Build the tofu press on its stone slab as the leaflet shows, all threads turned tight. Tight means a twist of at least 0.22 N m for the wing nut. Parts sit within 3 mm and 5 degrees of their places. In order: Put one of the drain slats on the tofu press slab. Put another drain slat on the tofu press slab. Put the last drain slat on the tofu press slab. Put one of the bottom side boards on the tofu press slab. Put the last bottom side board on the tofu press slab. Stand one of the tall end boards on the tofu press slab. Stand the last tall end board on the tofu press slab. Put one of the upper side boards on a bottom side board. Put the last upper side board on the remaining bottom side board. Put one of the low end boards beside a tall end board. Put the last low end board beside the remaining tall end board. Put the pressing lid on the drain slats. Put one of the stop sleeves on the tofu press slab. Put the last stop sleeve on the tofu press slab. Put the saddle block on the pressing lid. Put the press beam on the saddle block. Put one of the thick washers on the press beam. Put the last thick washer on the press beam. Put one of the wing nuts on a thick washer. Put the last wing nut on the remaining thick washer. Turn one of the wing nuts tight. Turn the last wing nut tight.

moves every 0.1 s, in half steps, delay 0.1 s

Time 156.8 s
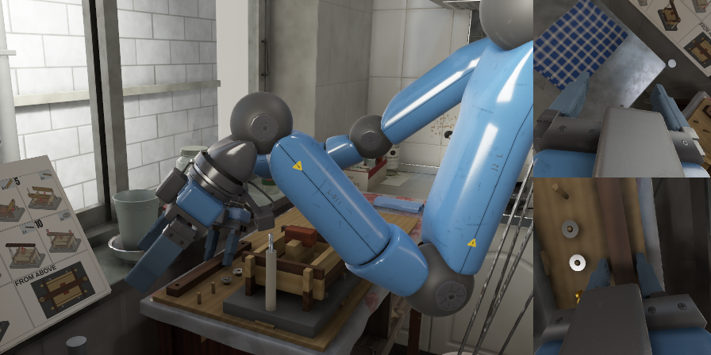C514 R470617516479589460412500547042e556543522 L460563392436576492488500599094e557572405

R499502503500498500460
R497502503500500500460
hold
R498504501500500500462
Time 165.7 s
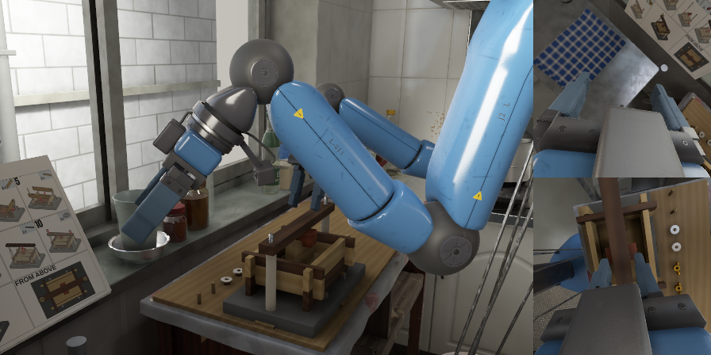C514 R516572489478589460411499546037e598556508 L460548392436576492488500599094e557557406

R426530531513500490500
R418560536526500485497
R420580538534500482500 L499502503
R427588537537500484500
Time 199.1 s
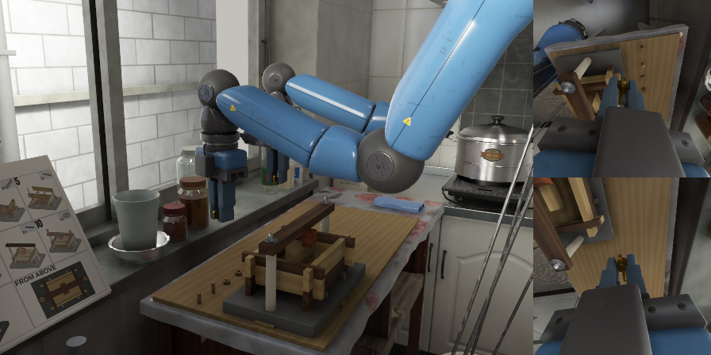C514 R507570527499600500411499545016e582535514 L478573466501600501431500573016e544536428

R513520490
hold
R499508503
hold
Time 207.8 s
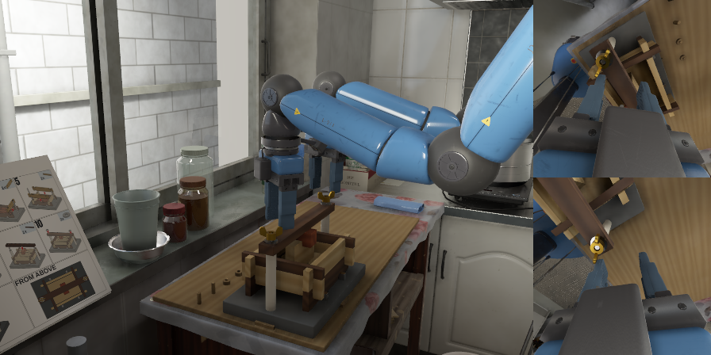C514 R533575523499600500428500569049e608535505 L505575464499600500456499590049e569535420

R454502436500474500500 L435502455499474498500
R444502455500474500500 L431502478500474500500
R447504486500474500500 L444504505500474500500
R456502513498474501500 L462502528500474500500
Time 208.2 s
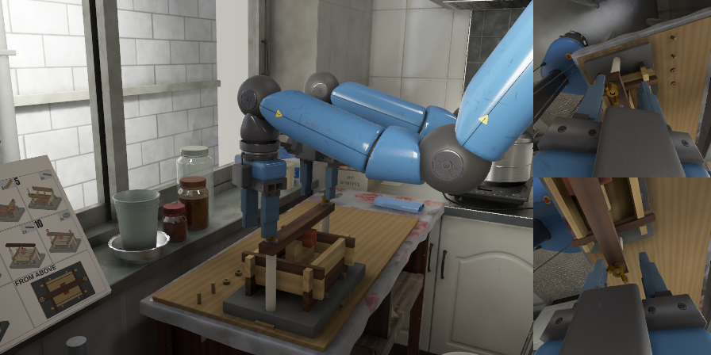C514 R524575511500600500415500553050e600532502 L493575456500600500438500579050e560531420

R470502533498474501500 L480500542500474500500
R492502557498476501500 L511500556499474503500
R516504569500476500500 L538502558499474503500
R533502552501474502500 L548502535500474500500
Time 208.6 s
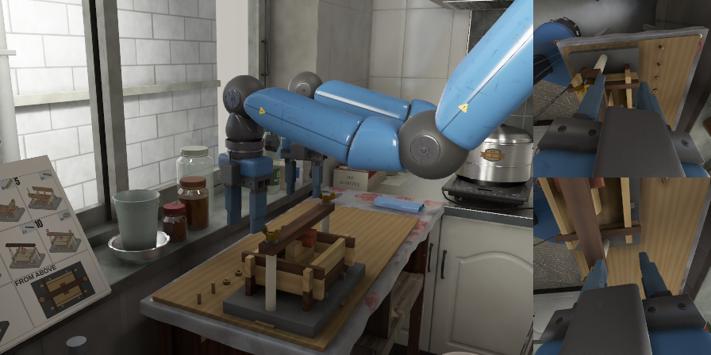C514 R520575519500600499407500536050e598529506 L492575464499600500424500565050e559529425

R542502520501472502500 L543502507500474500500
R541504490500474500500 L534504478502474499500
R533504470501474497500 L523502459501474497500
R518502441501474497500 L498502439499474498500
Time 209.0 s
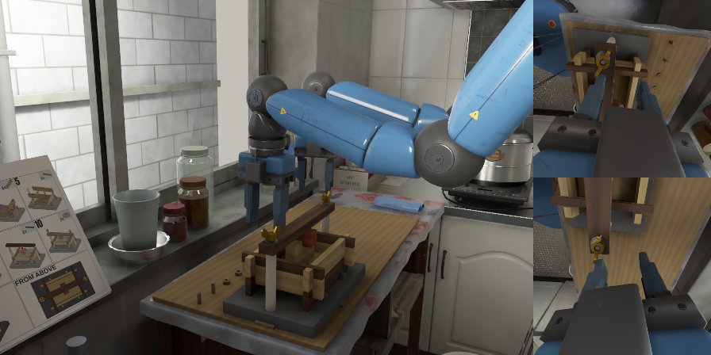C514 R528575522499600499401499516049e605534505 L500575464499600500413499549049e566534421

R500502423500474500500 L472502429500474500500
R480502433498474501500 L459504443500474500500
R465502460500474500500 L453504473500474500500
R459502488499474498500 L454502503497474499500
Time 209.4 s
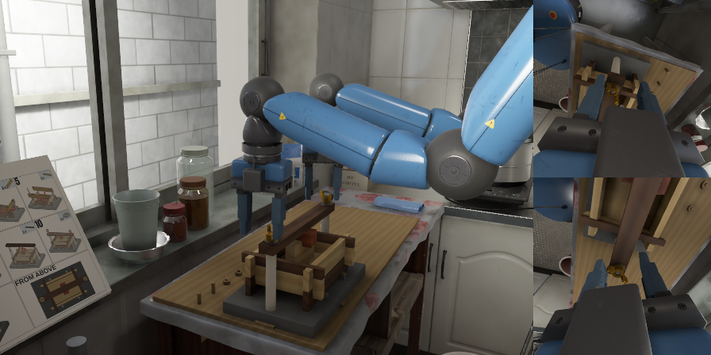C514 R527575508499600500400499496050e604534500 L495575451500600501405499530050e563533417

R457504510497474499500 L460502524498474501500
R464504544498474501500 L477502552500474500500
R477504567501474502500 L499502569500474500500
R498502561501474502500 L519502559501474502500
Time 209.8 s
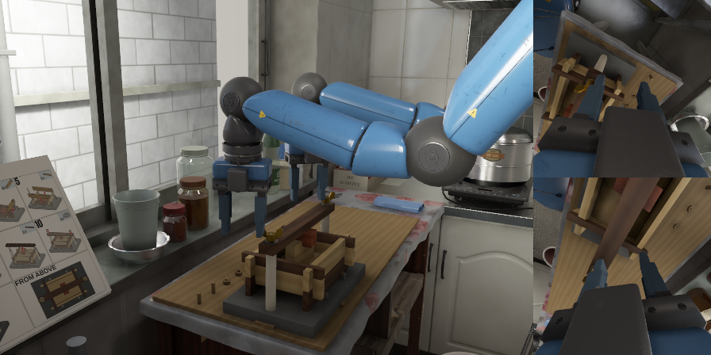C514 R519575512500600500403500476050e597529503 L489575458500600500401500510050e557529422

R524502540498474501500 L534502532498474501500
R541502516500474500500 L542502503500474500500
R547502494500474500500 L543502479500476500500
R550502463500474500500 L535502448500474500500
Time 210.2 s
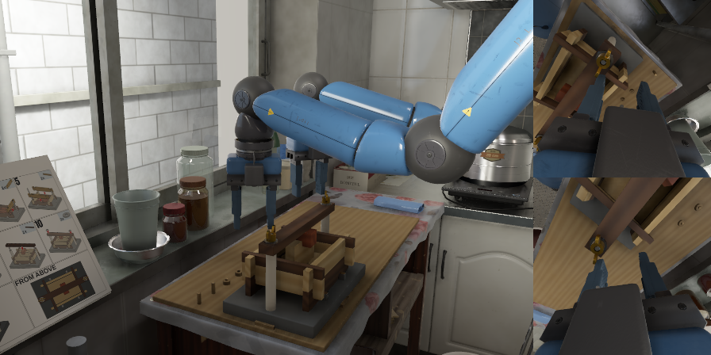C514 R524575518499600499410499457049e603533504 L495575462499600500400499491049e563533421

R545504439500474500500 L520502426500474500500
R525504439500474500500 L500502434499474498500
R501504459500476500500 L485504463499476498500
R493512516499486498500 L498512516500486500500
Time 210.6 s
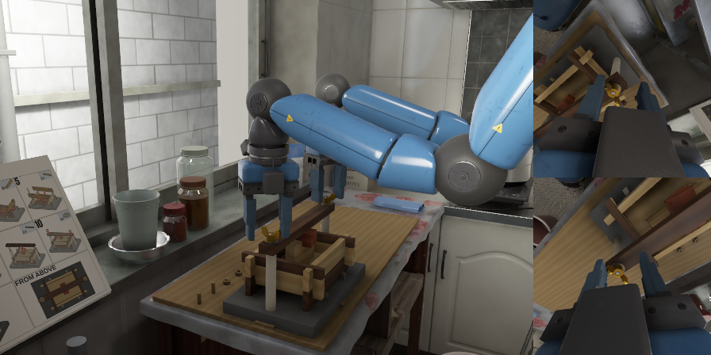C514 R532575507499600500420499440050e609536499 L499575449500600500404500471050e567536415

R495520564 L517522560
R499518558 L517516554
R501508525 L508504525
hold
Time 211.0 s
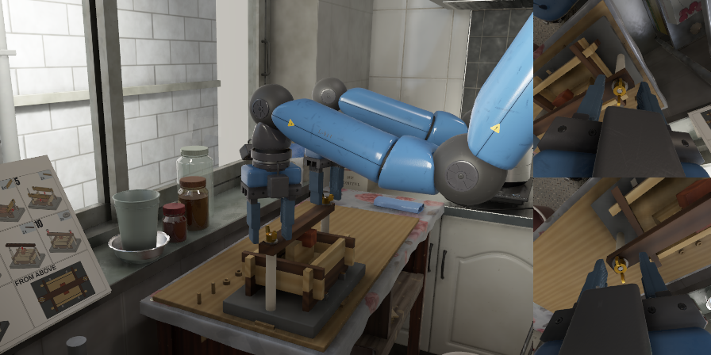C514 R532578515500600499422499437050e609536502 L501578456499600500405500468050e568536417

hold
hold
hold
R495504504 L495504504
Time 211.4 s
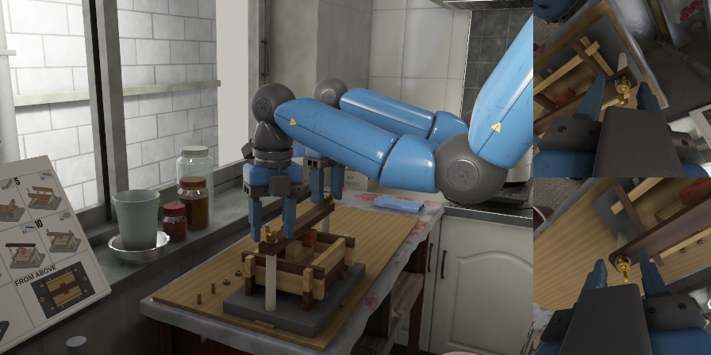C514 R532578514500600500422499437050e609536502 L501578456499600501405500468050e568536417

L493506505
R497504503
hold
hold
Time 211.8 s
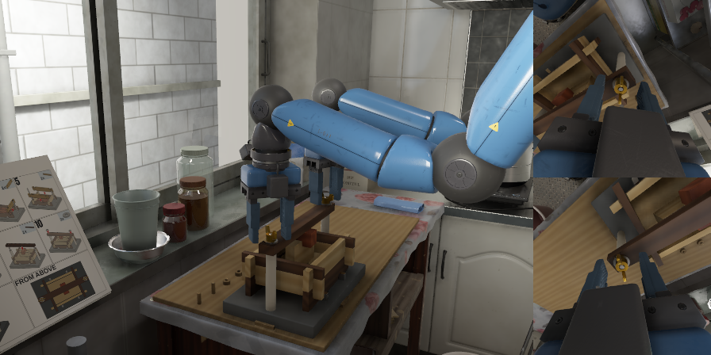C514 R531579515500600499422499437050e608536502 L501578456499600500405500468050e568536417

R499502503500500500460 L501500502499498498460
R499502503500500500460 L499502503499498498460
R500502504500500500460 L497502503500500500460
hold
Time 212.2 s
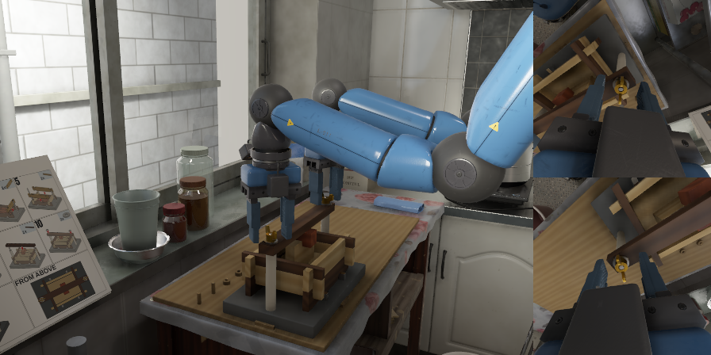C514 R531578514500600500422499437046e608536502 L501578456500600500406500467050e568536417

R499502503500500500461 L500502504500500500460
L501502502500500500470
L496502501
hold
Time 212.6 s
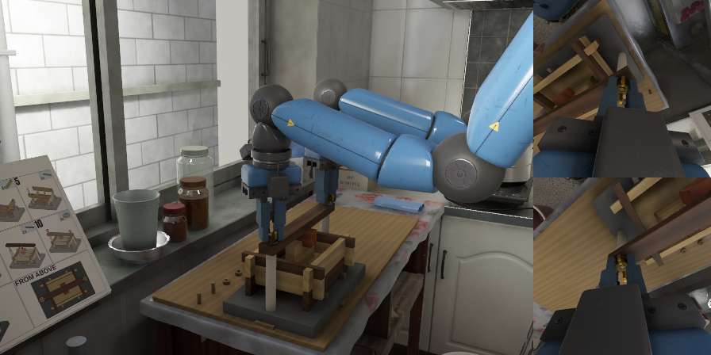C514 R532578515500600500422500437016e609536502 L501578456500600501406500467016e568536417

R496502501500502500500 L496502501498502501500
R496502501500528500500 L496502501498528501500
R496502501500562500500 L496502501500562500500
R496502501500580500500 L496502501500580500500
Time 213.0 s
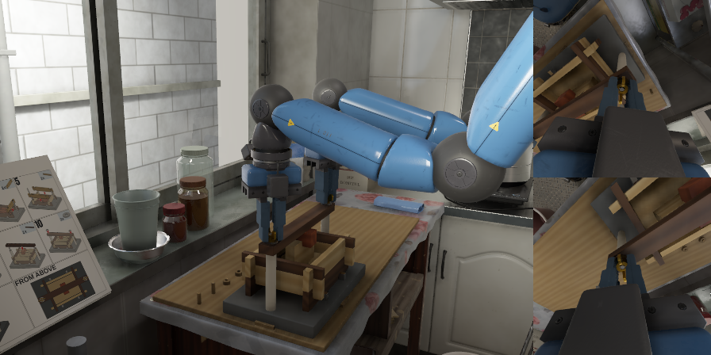C514 R532578515500600500414500449016e609536502 L501578456500600500402500482016e568536417

R496502501500584500500 L496502501500584500500
R496502501500584500500 L496502501500584500500
R496502501498584501500 L496502501500584500500
R496502501498578501500 L496502501500578500500
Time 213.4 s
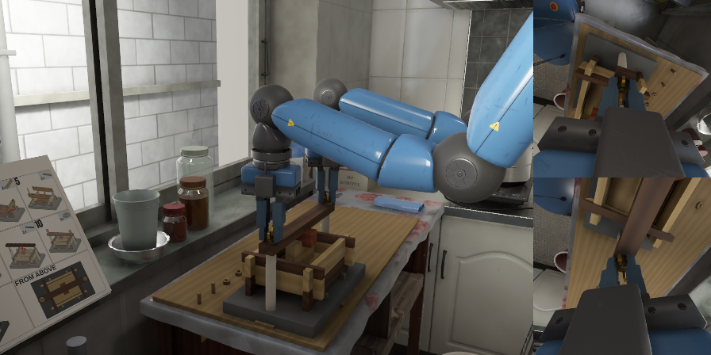C514 R532578515499600500400499509016e609536502 L501578456500600500410500543016e568536417

R496502501499572498500 L494502502501572502500
R496502501499568498500 L494502502501568502500
R496502501500566500500 L494502502499568503500
R496502501500566500500 L494502502498568501500
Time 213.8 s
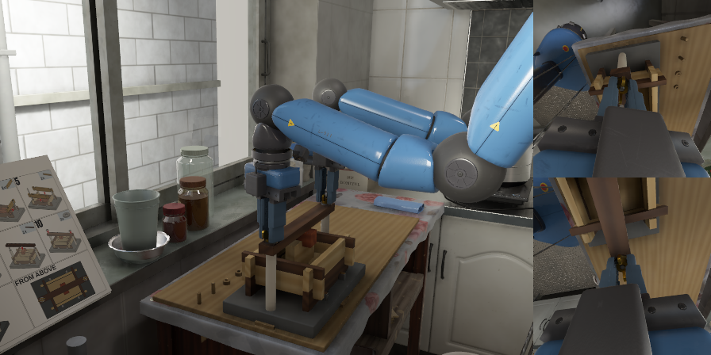C514 R532578515500600500419500559016e608536502 L501578456500600500444500583016e568536417

R496502501498566501500 L494502502500566500500
R496502501498552501500 L497502503500554500500
R499502503500534500500 L497502503500536500500
R500502504500526500500 L499502503500526500500
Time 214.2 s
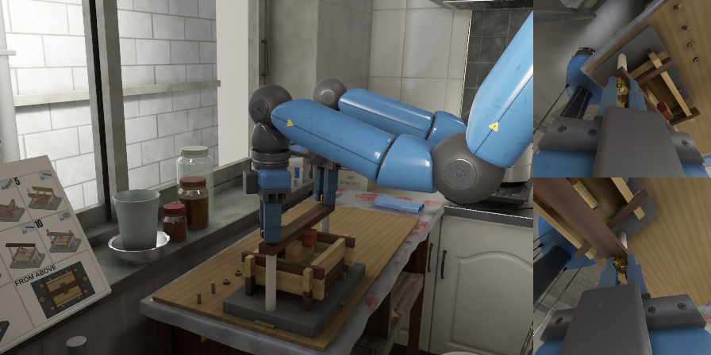C514 R531578514499600500450500587017e609536502 L501578456500600500483500598017e568536417

R499502503499524498500 L499502503500524500500
R499502503499524498500 L499502503498524501500
R499502503500496500500 L499502503500496500500
hold
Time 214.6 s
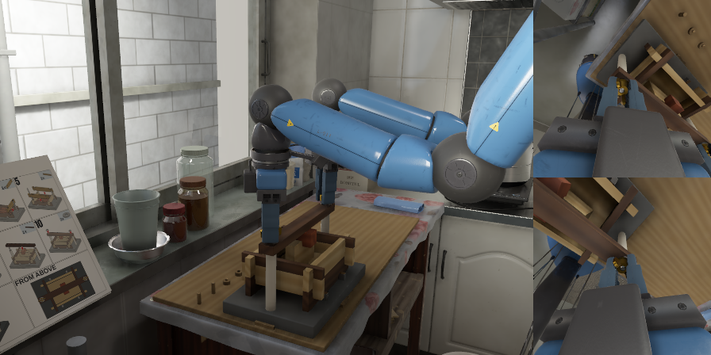C514 R531578514499600500462500593017e609536502 L501578456500600501496499600017e568536417

hold
hold
hold
L499502503500528500500
L499502503500558500500
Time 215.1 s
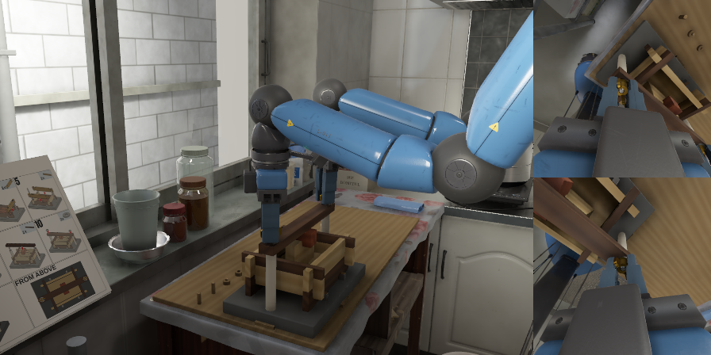C514 R531578514499600500458500591017e609536502 L501578456500600501494499600017e568536417

L499502503498572501500
R499502503500500500500 L499502503500482500500
hold
hold
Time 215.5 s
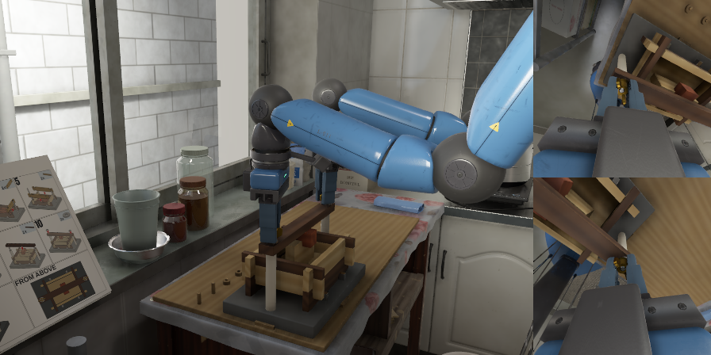C514 R531578514499600500458500591017e609536502 L501578456500600501505499600017e568536417

hold
hold
R499502503500500500533 L499502503500500500533
hold
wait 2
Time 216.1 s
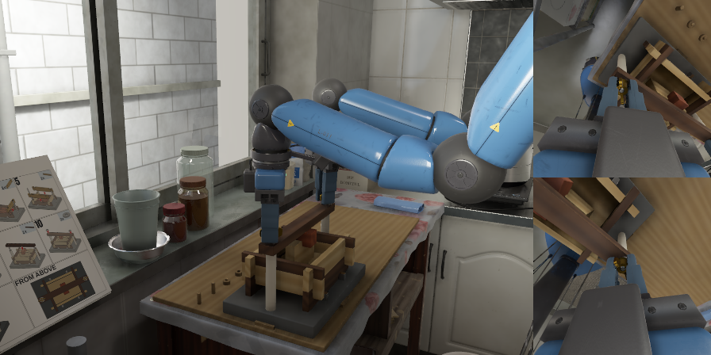C514 R531578514499600500458499591029e609536502 L501578456500600501503499600025e568536417

hold
hold
R499496503 L499494503
R499476503499500503500 L497476503501500502500
